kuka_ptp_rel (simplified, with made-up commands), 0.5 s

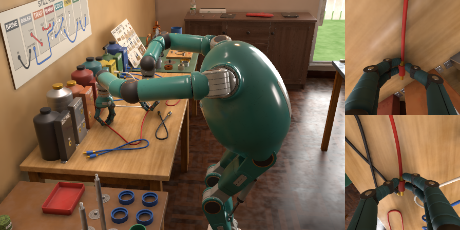R joints 107 47 -78 115 86 -87 101, 417 -53 65, 4 -5 -100, 99 -17 4, 7, tips 0 -15 145, 12 8 146, -12 11 147. L joints 104 31 -75 62 82 -82 -77, 619 41 17, 7 1 -100, 65 76 6, 8, tips 0 13 145, 12 -11 146, -12 -14 146. Torso joints 404. Base. Camera 18 1474 821, 16 -88 -45, -98 -17 -2

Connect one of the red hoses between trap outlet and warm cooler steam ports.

R: PTP_REL {A1 2.35, A2 7.70, A3 4.05, A4 2.61, A5 5.17, A6 -2.41, A7 -19.90}
R: GRIP(0.0)
L: PTP_REL {A1 3.03, A2 3.33, A3 2.89, A4 7.42, A5 1.99, A6 -6.22, A7 15.00}
L: GRIP(0.0)
L: SET_thumb({thumb_x 0.0, thumb_y -5.1, thumb_z -3.7})
L: SET_index({index_x 0.0, index_y 4.5, index_z -2.8})
L: SET_middle({middle_x 0.0, middle_y 4.0, middle_z -2.5})
